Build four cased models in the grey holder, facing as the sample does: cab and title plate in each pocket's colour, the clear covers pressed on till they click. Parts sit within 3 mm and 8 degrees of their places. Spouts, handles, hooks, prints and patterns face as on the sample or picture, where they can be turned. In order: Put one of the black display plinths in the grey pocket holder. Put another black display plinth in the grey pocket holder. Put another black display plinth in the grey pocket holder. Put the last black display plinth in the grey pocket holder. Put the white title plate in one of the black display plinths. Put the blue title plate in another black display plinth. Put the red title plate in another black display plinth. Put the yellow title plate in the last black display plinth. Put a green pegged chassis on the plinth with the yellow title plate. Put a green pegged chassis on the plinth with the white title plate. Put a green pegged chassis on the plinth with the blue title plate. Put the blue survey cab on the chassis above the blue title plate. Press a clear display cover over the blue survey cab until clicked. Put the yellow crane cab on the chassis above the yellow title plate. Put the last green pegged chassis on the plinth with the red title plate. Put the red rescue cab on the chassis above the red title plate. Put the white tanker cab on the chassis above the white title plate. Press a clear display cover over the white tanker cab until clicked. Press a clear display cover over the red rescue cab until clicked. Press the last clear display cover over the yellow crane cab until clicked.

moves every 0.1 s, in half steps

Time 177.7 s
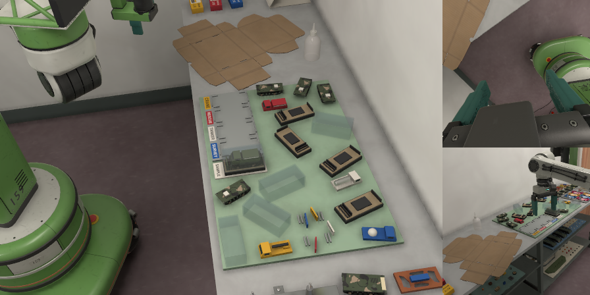C546 R432676552500600500478500403094e354636533

hold
R500494500
R500480500e500482500
R500462500e500464500
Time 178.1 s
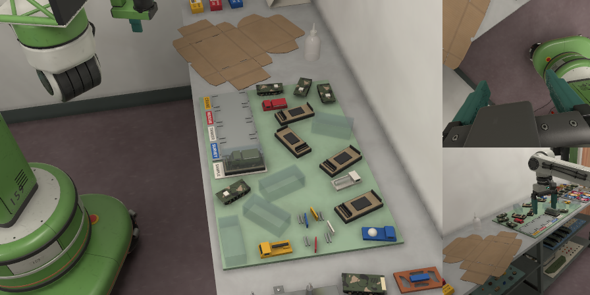C546 R432673552500600500478500403094e354635533

R500452500e500454500
R500452500e500456500
R500458500e500460500
R500470500e500466500
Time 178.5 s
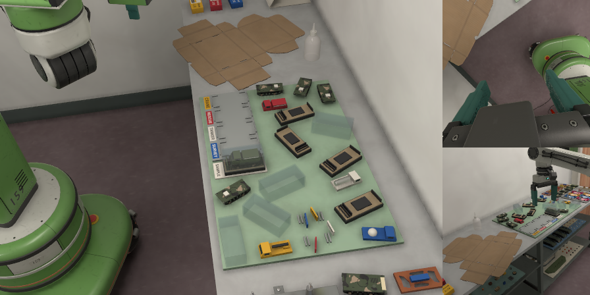C546 R432663552500600500478500403094e355625533

Re498480500
hold
hold
hold
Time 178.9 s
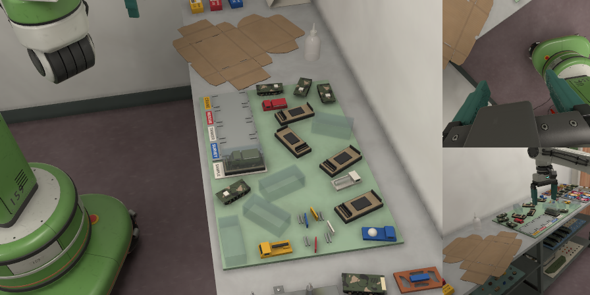C546 R432663552500600500478500403094e354623533

hold
B501500500
B507501500
B518502500
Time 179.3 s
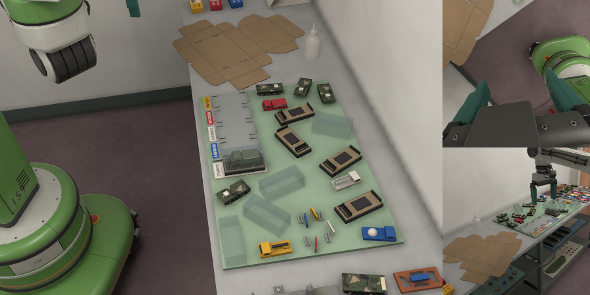C546 R434662552500600500478500403094e356623532

R502500498 B528503500
B534503500
B535503500
B531503500
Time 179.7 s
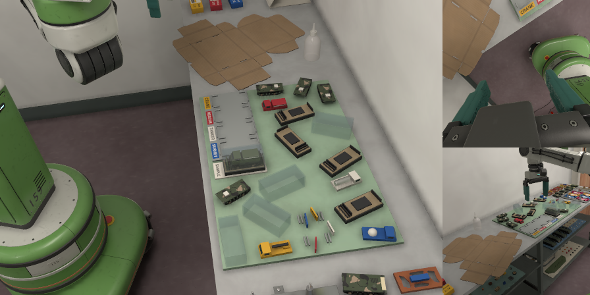C546 R449662550500600500478500403094e369623531

B523502500
B513501500
hold
hold
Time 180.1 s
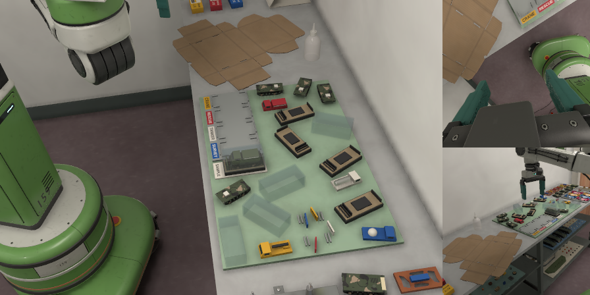C546 R454662549500600500478500403094e376623530

hold
hold
R510518492500492500469e502492500
R521540481500482500500e504482501
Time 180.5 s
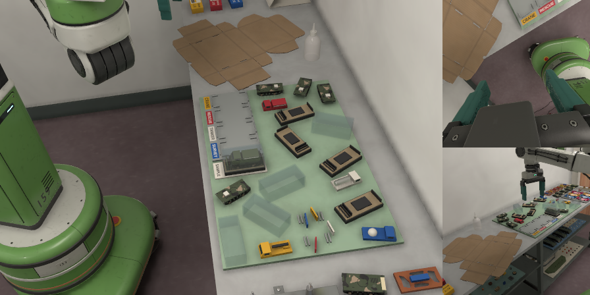C546 R455665548500600500482500402094e376622530

R543566463500466500500e518496513
R562584446500448500500
R579594432500434500500
R588596424500426500500
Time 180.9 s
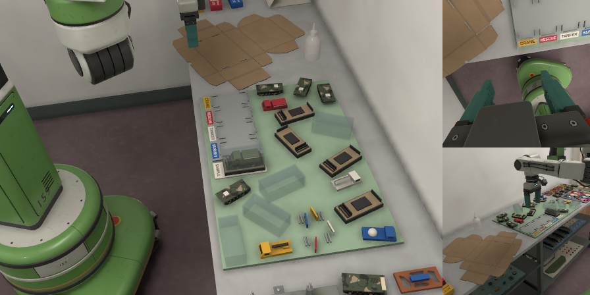C546 R469684536499600500522500403073e385625536

R593596419500424498500
R593594419500422498500
R591594420500422500500e619560537
R593594421500422500500e623566527
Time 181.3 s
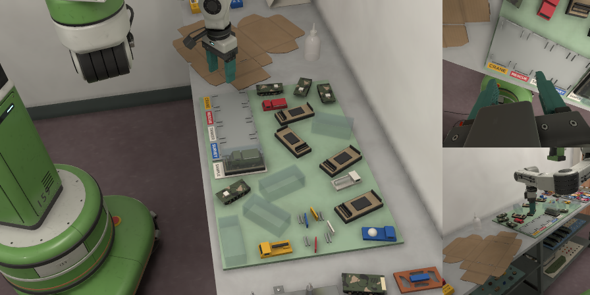C546 R489705518499600500572501430063e409637545

R593582421500420498500e624574513
R593566421500420498500e624570501
R593540421500422500500e627554491
R591514418500422500500
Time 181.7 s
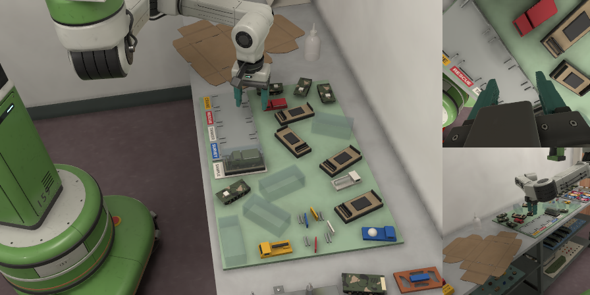C546 R509717501499600500598501481063e437651546

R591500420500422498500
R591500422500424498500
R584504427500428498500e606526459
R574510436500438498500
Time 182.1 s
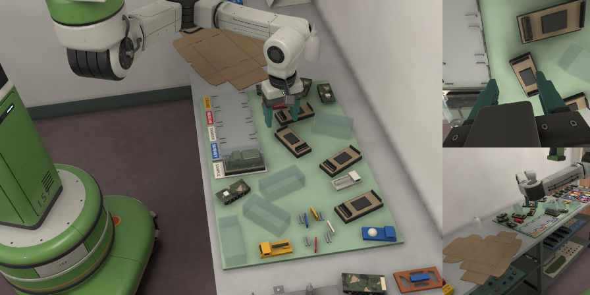C546 R528718484499600500594500535063e462659538

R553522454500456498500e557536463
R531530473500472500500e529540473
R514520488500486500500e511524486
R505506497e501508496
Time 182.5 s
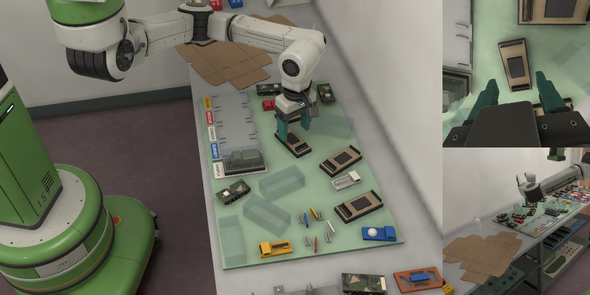C546 R534722479499600500586501552063e471665532

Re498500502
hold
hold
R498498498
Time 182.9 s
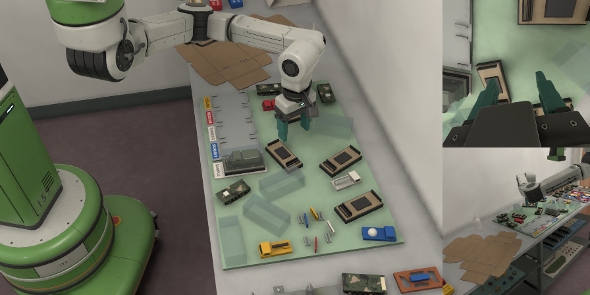C546 R534722479500600500586500551063e471665532

R494492489
R486488475
R475494459500500498500
R466506450
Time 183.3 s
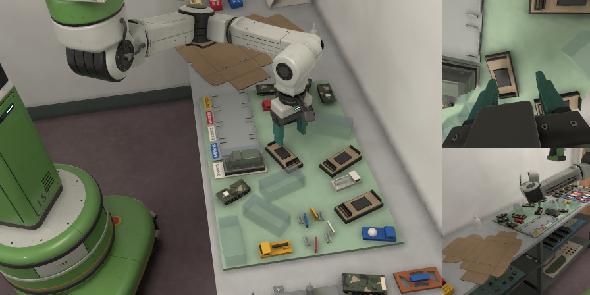C546 R530721472501600500586499551063e472666531

R472520461e501516492
R484528477e499512496
R493520491
R499506496
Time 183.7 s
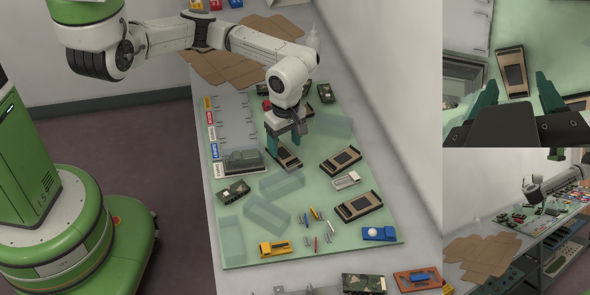C546 R527726468501600500586499551063e472669530

hold
hold
R498516498
R497530495
R496536497498500500500
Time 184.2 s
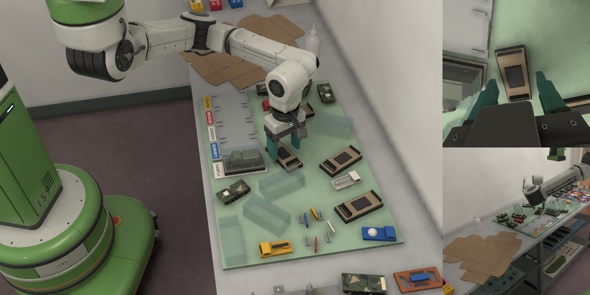C546 R527729467500600500586500551063e472671529

R498532500498500500476
R500520500
R500508500
hold
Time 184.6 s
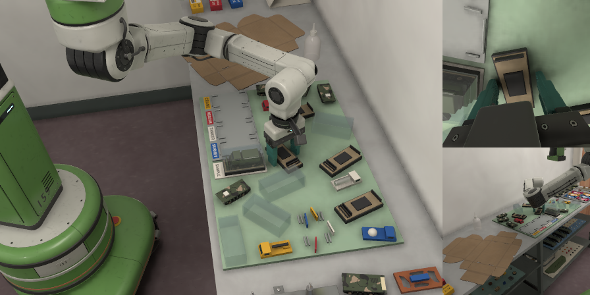C546 R527734467500600500586500551063e470674528

hold
hold
hold
hold
hold
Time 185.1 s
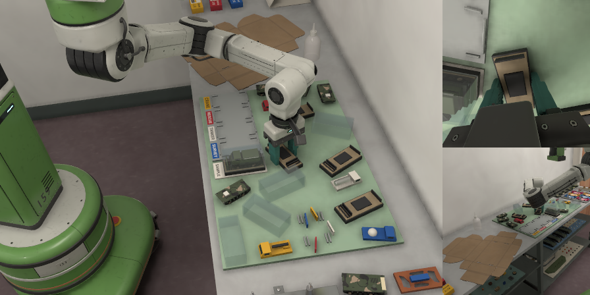C546 R526734467500600499586500551047e470674528

R499482506500508500500
R497460516500518500500e501466516
R495434532500536500500
R491418543500554500500
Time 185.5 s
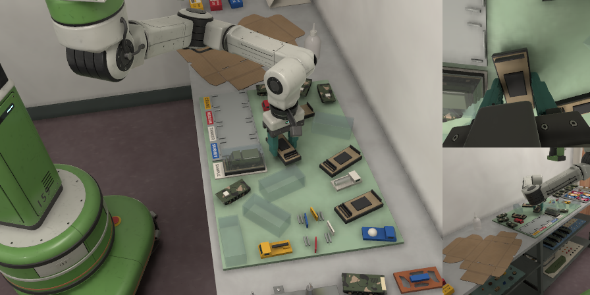C546 R526726471501600500592500538047e469667532

R485432550500566500500
R480458555502572502500e466446533
R472480554502576502500e456456531
R464492546500576500500e447470527
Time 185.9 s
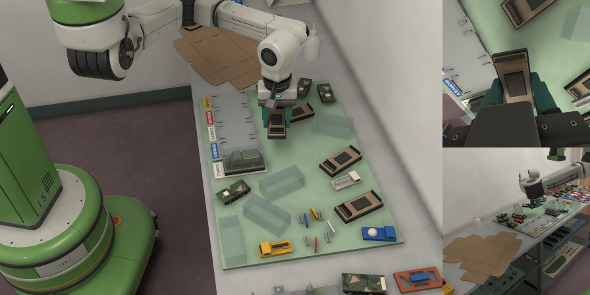C546 R522715482500600500599500487047e462656539

R453500535500576500500e445476523
R446500519500578500500e450474520
R443500500500578500500
R442498486500576500500
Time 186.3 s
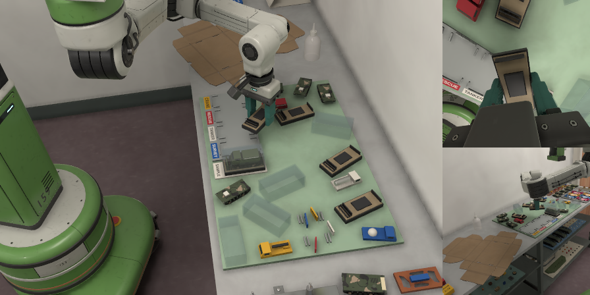C546 R511716487500600500576499435047e451651544

R445498476502576500500
R449500469502574502500
R459504469500564502500e502486502
R468514474500552500500e502492502
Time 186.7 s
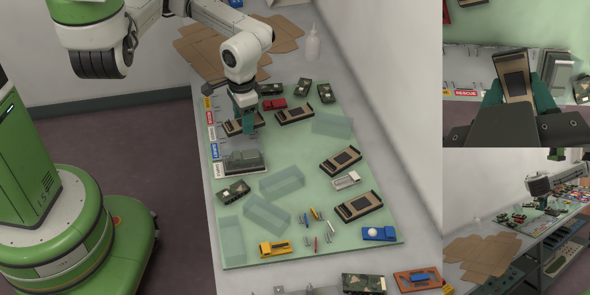C546 R500716481500600500532500405047e449648545

R478540484500534500500e500514498
R490562490500518500500e501532494
R497562495500508500500e499534494
R498546498e497526495
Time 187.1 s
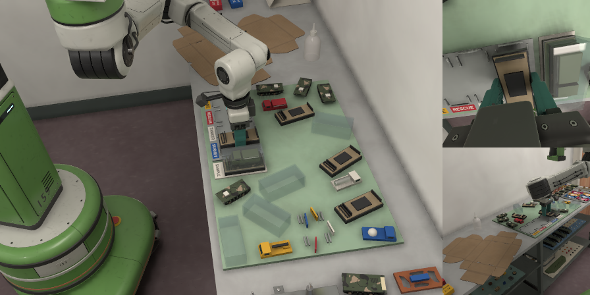C546 R497727478500600500514500401047e449653544

R500524500
hold
hold
hold
hold
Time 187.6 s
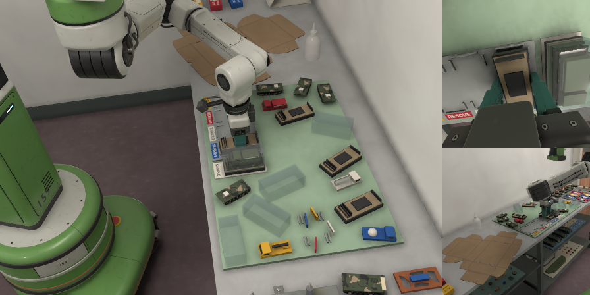C546 R497730478500600500514500401047e449655543

R500502500
R500506500
R500510500498500502500
R500508500
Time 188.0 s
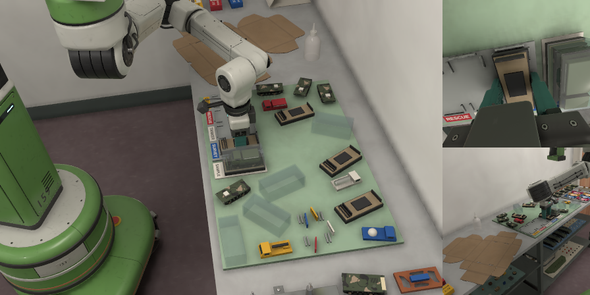C546 R497731478500600499514500401047e448655543

R498506502500500500500
R498508502
hold
R498508500
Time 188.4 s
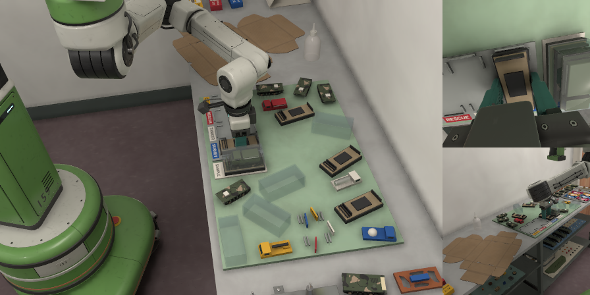C546 R497732478499600500514500401047e449656543

R498506500
hold
hold
R498508500
R498510500
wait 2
R498500500
R498492500
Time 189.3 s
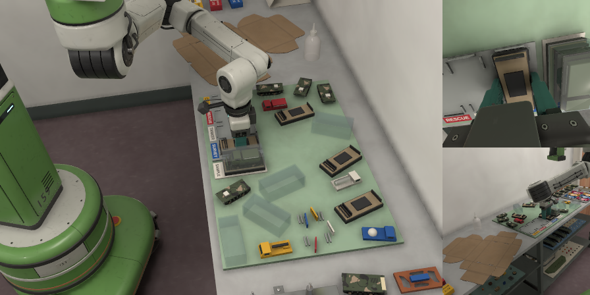C546 R497732478500600500514500401047e449656543

R498488500500500498500
R500488502
hold
hold
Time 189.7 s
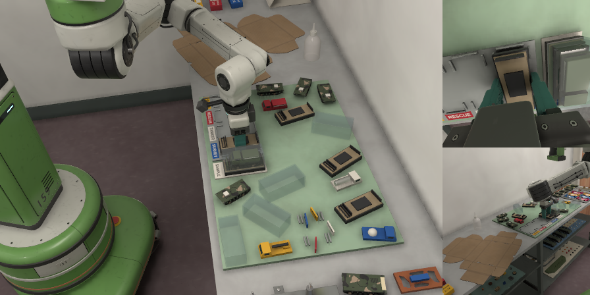C546 R497730479500600500514500401047e448655543

hold
R500502498501500496500
R502506498501502494500
R502508500
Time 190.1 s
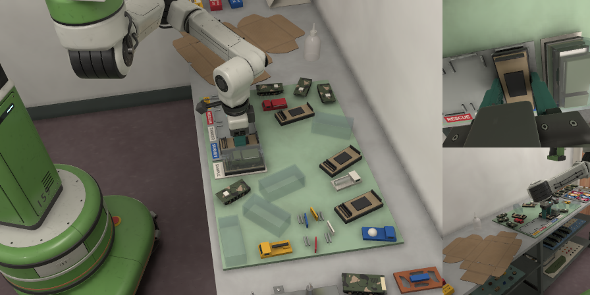C546 R497731478503600500513500401047e448655543

R500508500
R500506500
R500506500
hold
